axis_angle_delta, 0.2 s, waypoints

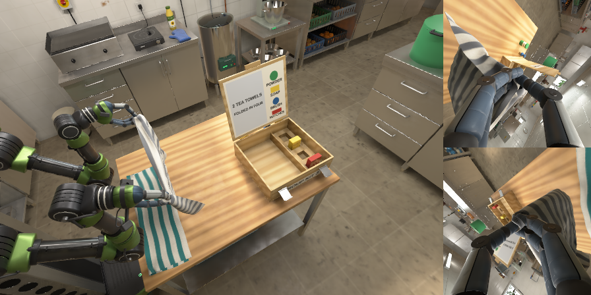R 567 -345 379, 67 -4 -74, -63 49 -60, 0, tips 0 -6 145, 12 6 147, -12 2 146. L 595 85 379, 80 -6 -60, 59 31 75, 0, tips 0 5 145, 12 1 145, -12 -6 147. Base. Camera 609 -722 952, 26 59 -76, 85 -52 -11

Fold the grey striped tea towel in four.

right position: -1.0 -1.1 0.9; rotation: 0.42 -0.47 -0.78 0.6; thumb: 0.0 1.9 -1.1; index: 0.0 -1.8 -0.9; middle: 0.0 -1.4 -0.8
left position: -0.6 -0.1 1.0; rotation: -0.21 -0.90 0.39 2.1; gripper: 0.1; thumb: 0.0 -2.0 -1.2; index: 0.0 1.3 -0.7; middle: 0.0 1.8 -0.9
base: 0.0 0.0 0.0
